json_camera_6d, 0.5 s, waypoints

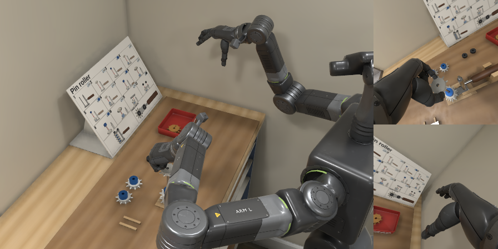R 88 -255 1508, -31 55 78, -72 -67 19, 96, tips 15 -12 123, 21 106 124, 4 106 125, -13 107 122, -28 104 102. L -60 130 1294, 5 66 75, 92 26 -29, 24, tips 16 -19 124, 15 -71 126, 7 -46 62, -10 -43 55, -22 -42 51. Base. Camera 1100, 1 -77 -64
{"right": {"position": [0.088, -0.255, 1.508], "rotation": [-0.621, 0.501, -0.603, -0.720, -0.668, 0.187], "gripper": 0.096, "thumb": [0.015, -0.012, 0.123], "index": [0.021, 0.106, 0.124], "middle": [0.004, 0.106, 0.125], "ring": [-0.013, 0.107, 0.122], "little": [-0.028, 0.104, 0.102]}, "left": {"position": [-0.060, 0.130, 1.294], "rotation": [0.388, -0.702, 0.598, 0.920, 0.259, -0.294], "gripper": 0.024, "thumb": [0.016, -0.019, 0.124], "index": [0.015, -0.071, 0.126], "middle": [0.007, -0.046, 0.062], "ring": [-0.010, -0.043, 0.055], "little": [-0.022, -0.042, 0.051]}, "base": [0.000, 0.000, 0.000]}

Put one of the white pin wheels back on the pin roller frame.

{"right": {"position": [0.089, -0.255, 1.508], "rotation": [-0.621, 0.501, -0.602, -0.720, -0.668, 0.187], "gripper": 0.096, "thumb": [0.015, -0.012, 0.123], "index": [0.021, 0.106, 0.124], "middle": [0.004, 0.106, 0.125], "ring": [-0.013, 0.107, 0.122], "little": [-0.028, 0.104, 0.102]}, "left": {"position": [-0.060, 0.136, 1.299], "rotation": [0.389, -0.701, 0.598, 0.920, 0.260, -0.294], "gripper": 0.009, "thumb": [0.017, -0.031, 0.122], "index": [0.016, -0.060, 0.123], "middle": [0.007, -0.045, 0.063], "ring": [-0.010, -0.043, 0.055], "little": [-0.021, -0.042, 0.051]}, "base": [0.000, 0.000, 0.000]}
